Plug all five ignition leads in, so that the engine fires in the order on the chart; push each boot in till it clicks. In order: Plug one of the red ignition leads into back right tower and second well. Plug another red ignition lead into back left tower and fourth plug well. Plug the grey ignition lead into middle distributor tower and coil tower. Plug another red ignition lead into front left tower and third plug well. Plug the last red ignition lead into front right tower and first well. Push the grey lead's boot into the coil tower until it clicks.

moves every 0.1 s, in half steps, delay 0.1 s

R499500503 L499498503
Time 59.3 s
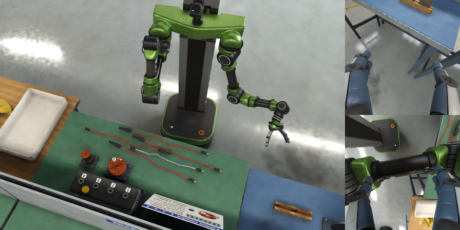C559 R471865564500600501479501402126t500425646i512574647m488574647e463890520 L669974479514560421402495479126t500575645i512426647m488426647e609967572

E502510
E506535
E512568
E517595
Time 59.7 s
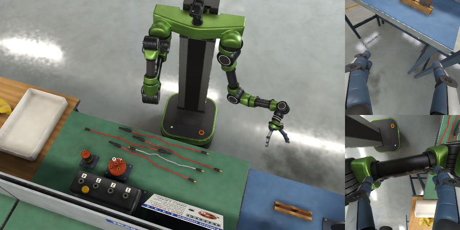C559 R471865564500600501478501402126t500425646i512574647m488574647e463890520 L669974479514560421402495479126t500575645i512426647m488426647e609967572

E519605
E517593
E511563
hold
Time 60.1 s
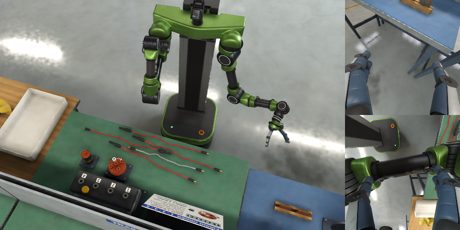C559 R471865564500600501478501402126t500425646i512574647m488574647e463890520 L669974479514560421402495479126t500575645i512426647m488426647e609967572

hold
hold
hold
hold
hold
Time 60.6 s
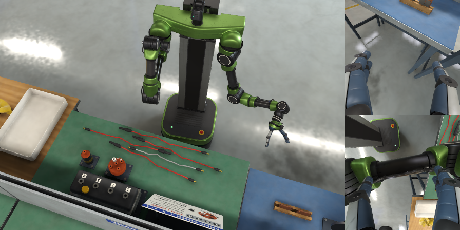C559 R471865564500600501478501402126t500425646i512574647m488574647e463890520 L669974479514560421402495479126t500575645i512426647m488426647e609967572

hold
R497496505 L498494502
R497490505e498492500 L498488502e500490500
R497480503e498482500 L498478502e500482500
R498472502e500474500 L498470502e500470500
R498464502e500466500 L498462502e500462500
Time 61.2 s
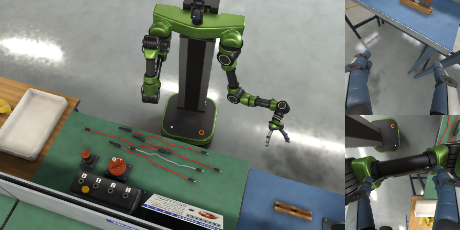C559 R471863564500600501478501402126t500425646i512574647m488574647e463889520 L669972479514560421402495479126t500575645i512426647m488426647e609965572

R498454502e500456500 L498452502e500454500
R499444504e500446500 L498444500e502448498
R499436504e500438498 L498434500e503444497
R499434504e500436498 L498432502e503442497
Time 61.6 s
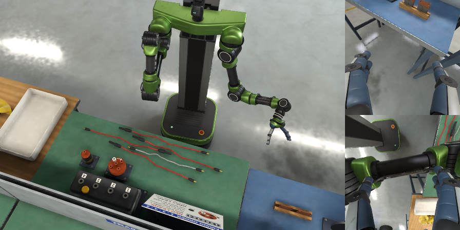C559 R471855564500600501478501402126t500425646i512574647m488574647e463882520 L669964479514560421402495479126t500575645i512426647m488426647e609959572

R498436502e500438500 L498434502e502442498
R498442502e500444500 L498438502e502442500
R497442503e498444500 L500438502e502442500
R497442503e498444500 L498440502e502442500
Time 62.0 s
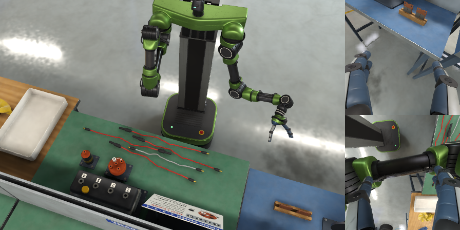C559 R471845564500600501478501402126t500425646i512574647m488574647e463872519 L669954479514560421402495479126t500575645i512426647m488426647e610950572

R497440503e498442500 L498440502e500442500
R499444504e500446500 L498442502e500442500
R499444504e500446500 L498442502e500442500
R499442504e500444500 L498440502e500442500
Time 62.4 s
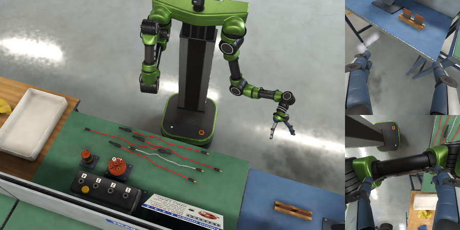C559 R471836564500600501478501402126t500425646i512574647m488574647e463862519 L669945479514560421402495479126t500575645i512426647m488426647e610940572

R498442502e500444500 L498440502e500442500
R498440502e500442500 L498438502e500442500
R497442503e500446500 L498440502e500442500
R497444505e500446500 L498442502e500442500
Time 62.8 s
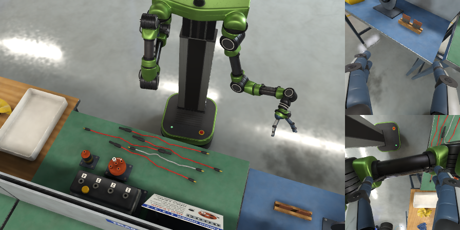C559 R471827564500600501478501402126t500425646i512574647m488574647e463853519 L669936479514560421402495479126t500575645i512426647m488426647e610931572

R497442505e498444500 L498440502e500442500
R499444504e500446500 L498442502e500442500
R498440502e500442500 L498438502e500442500
R498442502e500446500 L498440502e500442500
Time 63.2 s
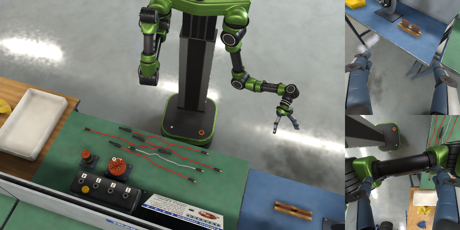C559 R471817564500600501478501402126t500425646i512574647m488574647e463844519 L669926479514560421402495479126t500575645i512426647m488426647e610922572

R498440502e500444500 L498438502e500442500
R497444505e500446500 L498442502e500442500
R497442505e500444500 L498440502e500442500
R497442505e498444500 L498440502e500442500
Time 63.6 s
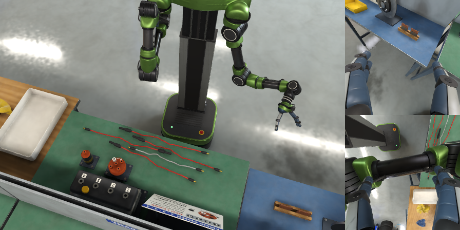C559 R471808564500600501479501402126t500425646i512574647m488574647e463835519 L669917479514560421402495479126t500575645i512426647m488426647e610913572

R498440502e500444500 L498438502e500442500
R498442502e500444500 L498440502e500442500
R498444502e500446500 L498442502e500442500
R497442505e500444500 L498440502e500442500
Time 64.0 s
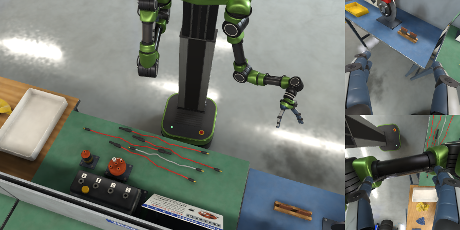C559 R471799563500600501478501402126t500425646i512574647m488574647e463825519 L669908479514560421402495479126t500575645i512426647m488426647e610903572

R497442505e498444500 L498440502e500442500
R497442505e498444500 L498440502e500442500
R497442505e500444500 L498440502e500442500
R499444504e500446500 L498442502e500442500
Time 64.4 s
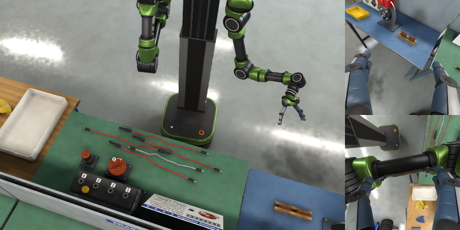C559 R471789564500600501478501402126t500425646i512574647m488574647e463814519 L669898479514560421402495479126t500575645i512426647m488426647e610892572

R498442502e500444500 L498440502e500442500
R498444502e500446500 L499442504e500442500
R497448503e500452502 L499446504e498444500
R497456505e500460502 L499454504e496446501
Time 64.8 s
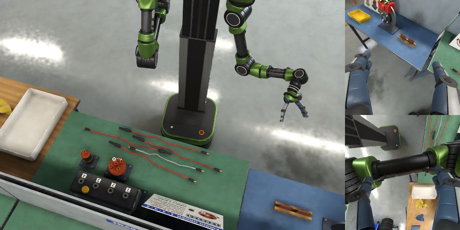C559 R471781563500600501478501402126t500425646i512574647m488574647e463807519 L669890479514560421402495479126t500575645i512426647m488426647e610885572

R497466505e500470502 L498464502e498456500
R497476505 L498474502e498470500
hold
R498492502
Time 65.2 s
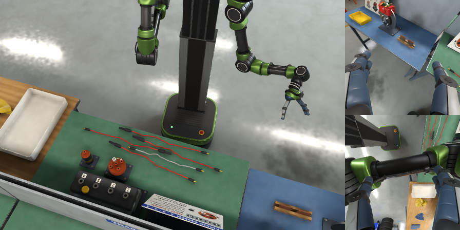C559 R471776564500600501478501402126t500425646i512574647m488574647e463801520 L669884479514560421402495479126t500575645i512426647m488426647e609877572

L498494502
hold
hold
hold
R498498502506500499500t500506500i500494500m500494500 L498498502500500498500t500493500i500507500m500507500
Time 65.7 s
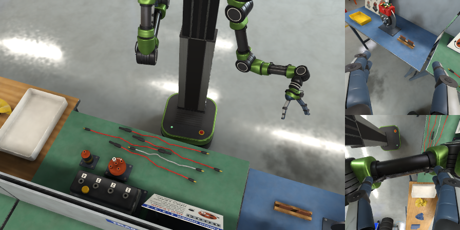C559 R471775563500600501478501402126t500425646i512574647m488574647e463800520 L669884479514560421402495479126t500575645i512426647m488426647e609877572

R499498496514500499500t500512500i500488500m500488500 L498502502499500496500t500488500i500512500m500512500
R501498487531500499500t500511500i500489500m500489500 L498508500500502492500t500489500i500511500m500511500
R503498479547500500500t500511499i500490499m500490499 L498512498502504489500t500489500i500511500m500511500
R506500470564500500500t500511499i500489499m500489499 L499516496503504485500t500489500i500511500m500511500
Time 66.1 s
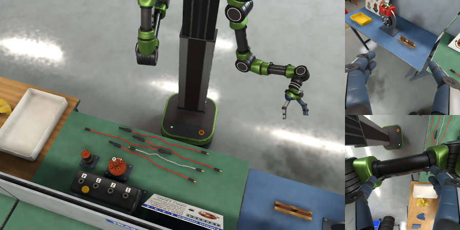C559 R472775563500600507478507403110t500436646i512563647m488563647e464803520 L669885479515560421402496479110t500564646i512437647m488437647e609877572

R506504464574500500500t500511500i500489500m500489500 L499520496502504483500t500489500i500511500m500511500
R507508459580500502500t500512500i500488500m500488500 L499522496502506481500t500489500i500511500m500511500
R509514459582498502500t500513500i500487500m500487500 L499524496502506481500t500489500i500511500m500511500
R512518460583498504500t500512500i500488500m500488500 L497522497503508479500t500489500i500511500m500511500
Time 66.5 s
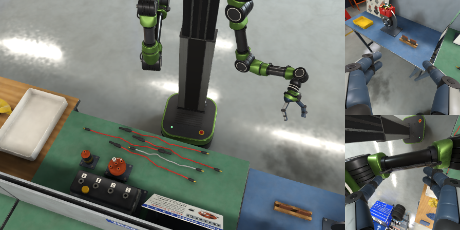C559 R473775558500590544478543412084t500449646i512550647m488550647e469818523 L669888478518559422402505481084t500551646i512450647m488450647e608877573

R512522460583498504500t500512500i500488500m500488500 L498524498504506481500t500489500i500511500m500511500
R514526462583498506500t500512500i500488500m500488500 L498524498504508481500t500489500i500512500m500512500
R514530462583498506500t500512500i500488500m500488500 L496524499504508481500t500488500i500512500m500512500
R514536462583496506500t500503500i500498500m500498500 L496522499503510479500t500488500i500512500m500512500
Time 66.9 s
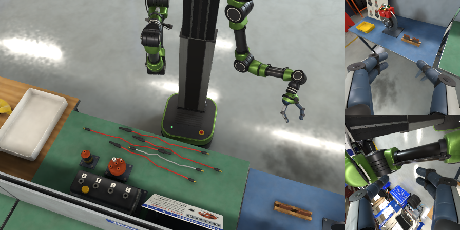C559 R475777552497561579478577440054t500464646i512535647m488535647e474836531 L669892477521559422402516485057t500538646i512463647m488463647e607878573

R514540462583496506500t500512497i500491498m500491498 L496522499503508479500t500497499i500503499m500503499
R514544462583496506500t500502500i500498500m500498500 L496522499504510481500t500487496i500510497m500510497
R514548462584496508500t500511497i500491498m500491498 L494522499504510481500t500497500i500502500m500502500
R516554464582496508500t500499501i500499501m500499501 L494522499504510481500t500488497i500509498m500509498
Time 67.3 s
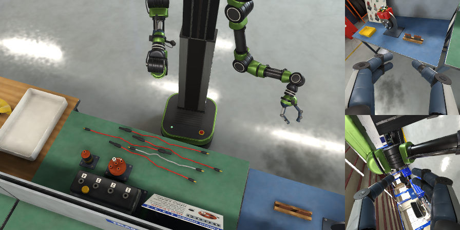C559 R478782545494518598475595481035t500475644i512527646m488527646e477853545 L669896477524558422404527491036t500527645i512473646m488473646e605878573

R516558464582496508500t500507498i500495499m500495499 L494522499504510481500t500501501i500500501m500500501
R516560464581498506500t500496502i500501501m500501501 L494522501504510481500t500494498i500505499m500505499
R516562464583498506500 L492522502506512480500t500486495i500511497m500511497
R516566464584498508500 L492524502506512480500t500499500i500501500m500501500
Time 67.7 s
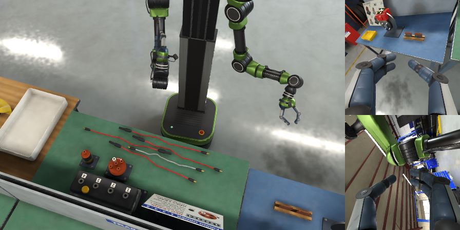C559 R481790539492472596471592524028t500478644i512523646m488523646e478868563 L668900476526557422407537497025t500521644i512478646m488478646e604878573

R518568463584496508500 L490522502506512480500t500508503i500496502m500496502
R518572461584496508500 L490522502504514481500
R517574459583496506500 L490522502506514480500
R517578457583498506500 L490522502506514480500
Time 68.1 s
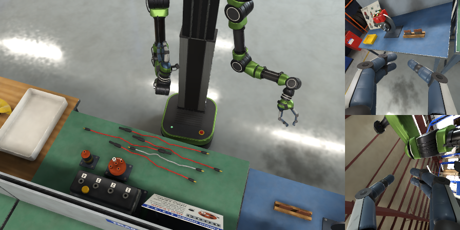C559 R484800532493432573466571562034t500474646i512524646m488524646e478877584 L667904476526556422412547505025t500521645i512479646m488479646e603879574

R517580455583498506500 L490522502506514482500
R517584455583496506500 L488522503506514482500
R519588455583496506500 L488524503506516482500
R519594455583496506500 L488524503506516482500
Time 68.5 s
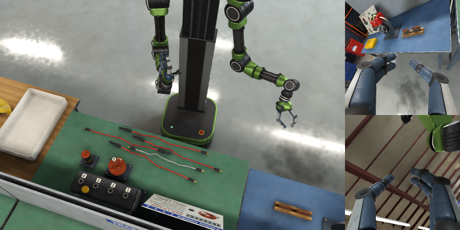C559 R487812523495406535463534586034t500474646i512525646m488525646e477881605 L666908476526556421418556513028t500523645i512478647m488478647e602879574

R520598454585498505500 L489524505506516482500
R521602456585498505500 L489522505506516482500
R523606458585498505500 L487522505506516482500
R522608460585498503500 L487522505506516482500
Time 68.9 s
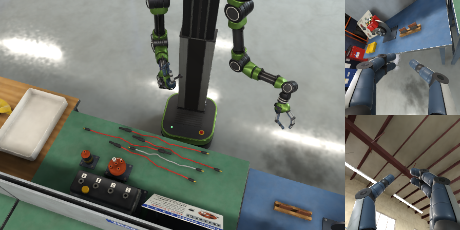C559 R491827514498401489461490592034t500474646i512525646m488525646e476881622 L664912476524556421425563522028t500523645i512478647m488478647e600879574

R522612462585500503500 L485524505506518482500
R523616466584502501500 L485524505508518482500
R524622470584502501500 L485524507508518482500
R527626475584504501500 L485522507508518482500
